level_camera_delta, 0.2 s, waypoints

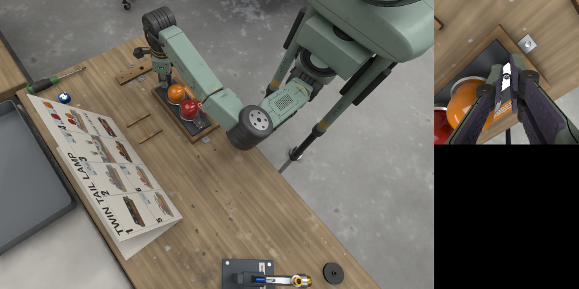R -90 783 592, 0 100 0, 5 0 100, 8. Camera 1714, 10 90 42, 99 -11 0

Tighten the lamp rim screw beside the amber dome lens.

R504499505500613500492
